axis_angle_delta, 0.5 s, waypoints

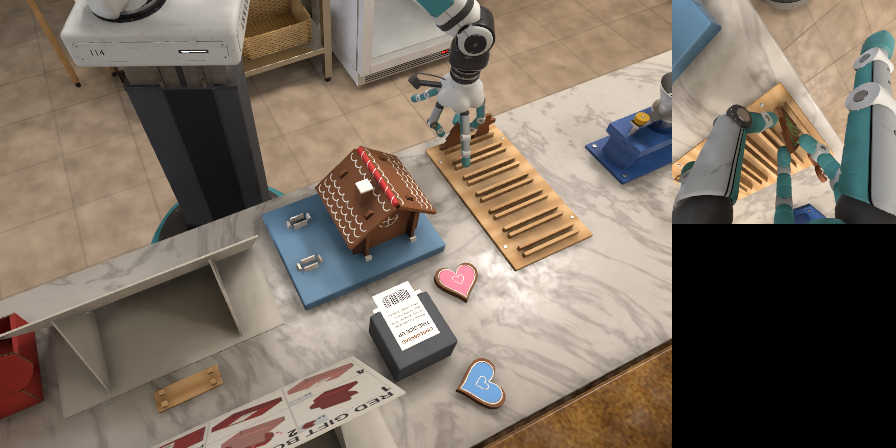R 147 666 87, 0 0 -100, -41 91 0, 38, tips 0 -26 147, 110 -35 132, 16 22 146, -16 22 147, -113 -37 129. Base. Camera 964 413 927, -55 -1 -83, 0 100 -2

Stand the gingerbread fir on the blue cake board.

position: 0.0 0.0 -0.3; rotation: -1.00 0.04 0.00 0.1; gripper: 1.8; thumb: 0.0 1.0 -0.1; index: 0.2 -0.1 -0.2; middle: -0.5 -0.8 -0.1; ring: 0.6 -0.9 -0.1; little: 0.0 0.0 0.1
base: 0.0 0.0 0.0
